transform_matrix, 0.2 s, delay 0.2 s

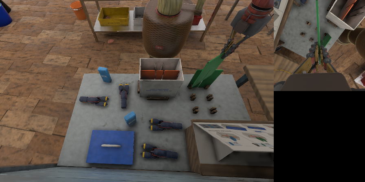R 416 338 388, 0 2 -100, -63 -78 -2, 3. Base. Camera 951 101 821, -44 -18 -88, -32 95 -4
matrix: 0.780 -0.626 0.003 0.416 -0.626 -0.780 0.019 0.338 -0.009 -0.017 -1.000 0.388; gripper: 0.003
base: 0.000 0.000 0.000

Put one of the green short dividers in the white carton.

matrix: 0.970 -0.242 -0.010 0.407 -0.242 -0.970 0.014 0.234 -0.013 -0.011 -1.000 0.426; gripper: 0.000
